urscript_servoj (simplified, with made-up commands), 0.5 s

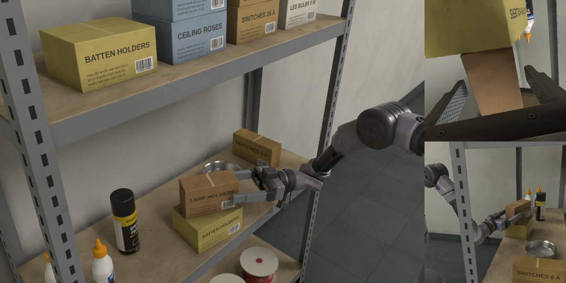R joints 78 86 65 -41 -105 61, 398 -534 138, 99 -6 8, 6 100 0, 89. Torso joints 21. Camera 766 244 785, -32 -80 -50, -93 37 1
servoj([1.3655, 1.5082, 1.1277, -0.7213, -1.8365, 1.0668])
rq_move(48)
set_torso([0.021])

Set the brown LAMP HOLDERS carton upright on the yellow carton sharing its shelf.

servoj([1.5103, 1.4301, 1.2574, -0.7990, -1.9465, 1.0844])
rq_move(0)
